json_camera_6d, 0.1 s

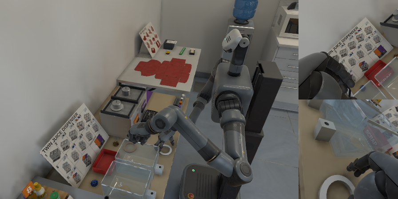R 103 305 1416, -2 81 59, -88 27 -39, 96, tips 17 -12 122, 29 105 124, 6 105 124, -13 40 67. L -47 186 996, -9 78 61, 91 31 -27, 17, tips 17 -30 123, 25 -64 124, 6 -63 125, -13 -40 66. Base. Camera 1115, 1 -81 -59
{"right": {"position": [0.103, 0.305, 1.416], "rotation": [0.475, 0.522, -0.708, -0.880, 0.266, -0.394], "gripper": 0.096, "thumb": [0.017, -0.012, 0.122], "index": [0.029, 0.105, 0.124], "middle": [0.006, 0.105, 0.124], "ring": [-0.013, 0.040, 0.067]}, "left": {"position": [-0.047, 0.186, 0.996], "rotation": [0.407, -0.536, 0.740, 0.909, 0.314, -0.272], "gripper": 0.017, "thumb": [0.017, -0.030, 0.123], "index": [0.025, -0.064, 0.124], "middle": [0.006, -0.063, 0.125], "ring": [-0.013, -0.040, 0.066]}, "base": [0.000, 0.000, 0.000]}

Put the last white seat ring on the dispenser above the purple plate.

{"right": {"position": [0.104, 0.317, 1.425], "rotation": [0.475, 0.522, -0.709, -0.880, 0.265, -0.395], "gripper": 0.084, "thumb": [0.017, -0.001, 0.123], "index": [0.028, 0.096, 0.124], "middle": [0.006, 0.095, 0.124], "ring": [-0.013, 0.040, 0.067]}, "left": {"position": [-0.047, 0.186, 0.996], "rotation": [0.407, -0.535, 0.740, 0.909, 0.314, -0.272], "gripper": 0.017, "thumb": [0.017, -0.030, 0.123], "index": [0.025, -0.064, 0.124], "middle": [0.006, -0.063, 0.125], "ring": [-0.013, -0.040, 0.067]}, "base": [0.000, 0.000, 0.000]}
